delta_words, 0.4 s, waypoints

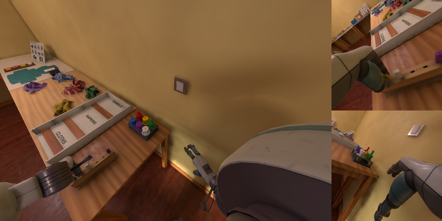R 151 670 262, -21 82 54, -30 -58 76, 119, tips 21 -14 152, 30 130 154, 6 130 154. L -462 647 192, -1 100 1, 83 2 -55, 0, tips 22 -44 153, 24 -71 154, 9 -54 87. Camera 743, 0 70 71, 100 0 0

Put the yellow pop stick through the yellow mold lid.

Rt500500500i500500500m500500500 L right 1 up 61 away 2 cw 1t501487496i502512495m500500494
